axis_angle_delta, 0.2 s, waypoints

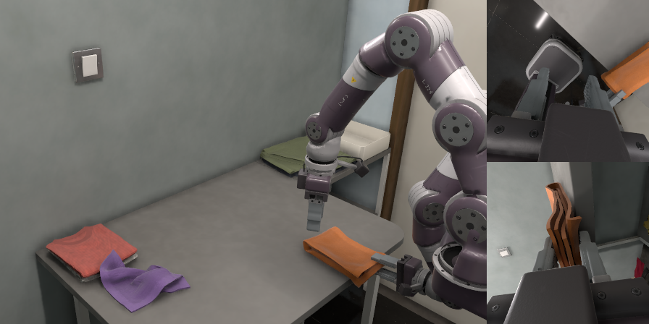R 380 -115 799, 99 -1 -13, -13 -1 -99, 32. L 408 174 1059, 0 0 -100, 50 -87 0, 49. Base. Camera -150 1007 1667, 62 -66 -43, -72 -69 2

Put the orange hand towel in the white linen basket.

right position: -0.1 0.0 -0.3; rotation: -0.10 -1.00 0.00 1.9; gripper: 5.5
left position: 0.0 0.0 0.0
base: 0.0 0.0 0.0
